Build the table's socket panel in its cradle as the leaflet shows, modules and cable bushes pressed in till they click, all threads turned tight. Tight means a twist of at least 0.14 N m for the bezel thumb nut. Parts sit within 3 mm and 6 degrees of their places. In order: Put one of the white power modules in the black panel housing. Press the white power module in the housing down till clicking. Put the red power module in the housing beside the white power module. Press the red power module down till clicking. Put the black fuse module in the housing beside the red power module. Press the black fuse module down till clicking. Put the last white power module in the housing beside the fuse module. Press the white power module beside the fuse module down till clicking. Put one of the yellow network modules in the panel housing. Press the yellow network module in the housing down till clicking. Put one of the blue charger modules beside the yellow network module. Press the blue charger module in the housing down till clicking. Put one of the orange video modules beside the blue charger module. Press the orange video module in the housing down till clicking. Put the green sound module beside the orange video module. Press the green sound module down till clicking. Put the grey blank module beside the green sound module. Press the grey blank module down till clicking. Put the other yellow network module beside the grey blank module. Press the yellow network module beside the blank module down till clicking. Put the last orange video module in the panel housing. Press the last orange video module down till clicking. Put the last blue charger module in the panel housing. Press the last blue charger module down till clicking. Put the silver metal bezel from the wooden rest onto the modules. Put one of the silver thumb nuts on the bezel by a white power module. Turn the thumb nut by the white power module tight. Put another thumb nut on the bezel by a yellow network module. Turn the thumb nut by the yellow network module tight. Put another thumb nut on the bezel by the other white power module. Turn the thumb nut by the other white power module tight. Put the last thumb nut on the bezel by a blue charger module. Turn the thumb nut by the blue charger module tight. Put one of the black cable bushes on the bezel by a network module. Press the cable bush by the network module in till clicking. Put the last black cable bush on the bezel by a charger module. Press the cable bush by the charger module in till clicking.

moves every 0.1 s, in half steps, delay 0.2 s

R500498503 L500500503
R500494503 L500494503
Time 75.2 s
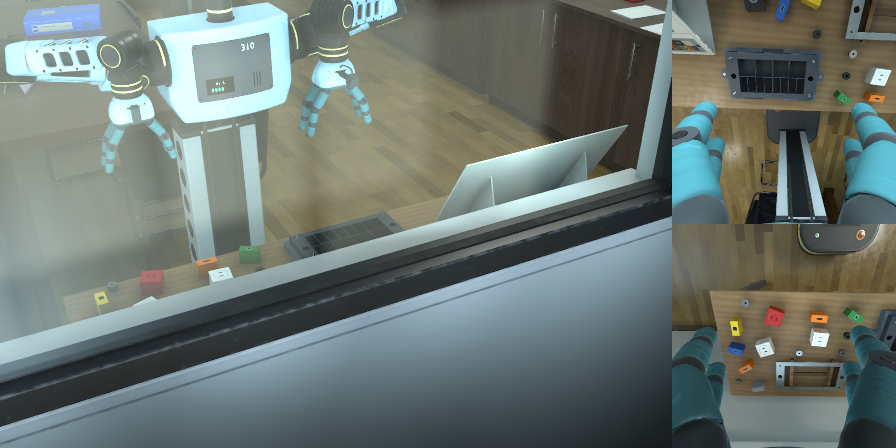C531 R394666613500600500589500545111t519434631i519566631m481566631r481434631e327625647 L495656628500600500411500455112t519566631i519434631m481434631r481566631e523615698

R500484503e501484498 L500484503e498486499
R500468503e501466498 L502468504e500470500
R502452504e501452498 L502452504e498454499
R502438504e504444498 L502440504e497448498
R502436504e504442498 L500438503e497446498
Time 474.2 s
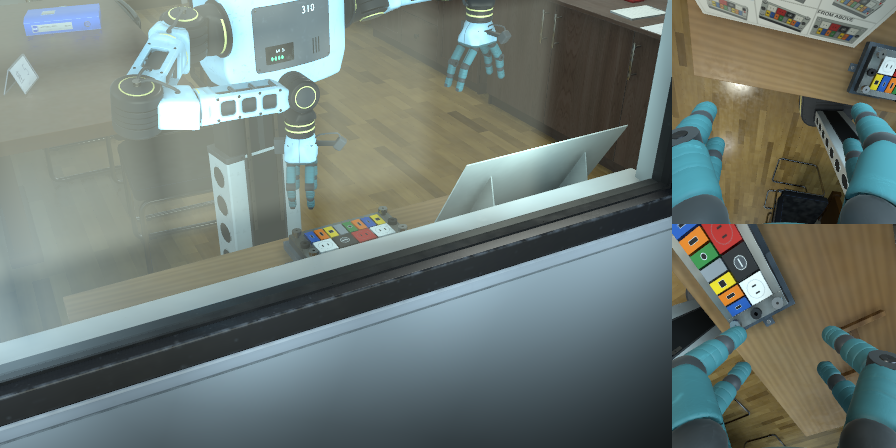C531 R477687609500600500495500400064t519460631i519541631m481540631r481460631e407626580 L576655683500600500419500442112t519566631i519434631m481434631r481566631e568617757

R499500502
hold
hold
hold
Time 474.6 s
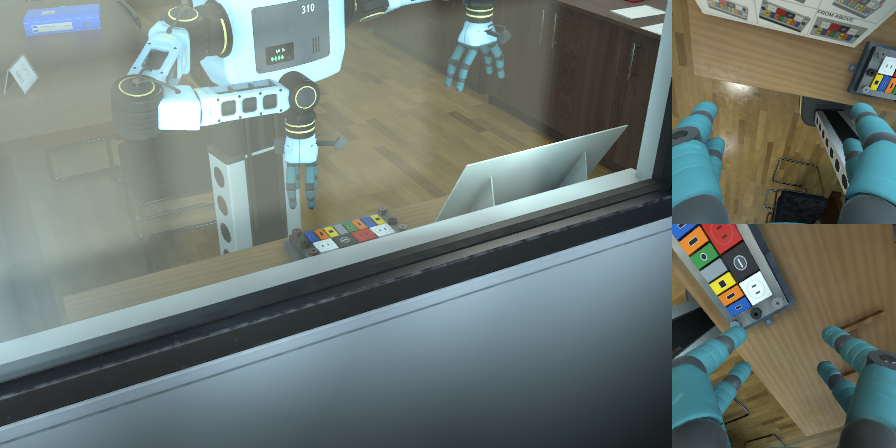C531 R477687609500600500495500400064t519460631i519541631m481540631r481460631e407627580 L576655683500600500419500442112t519566631i519434631m481434631r481566631e568617757

hold
hold
hold
hold
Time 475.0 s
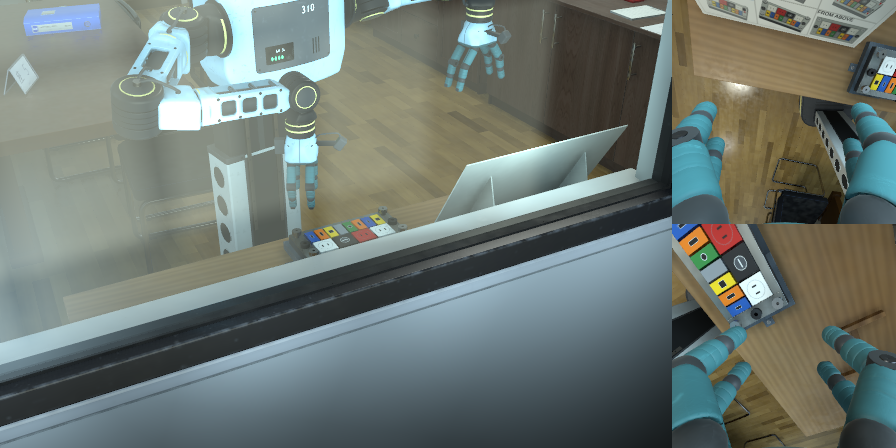C531 R477687609500600500495500400064t519460631i519541631m481540631r481460631e407627580 L576655683500600500419500442112t519566631i519434631m481434631r481566631e568617757

done
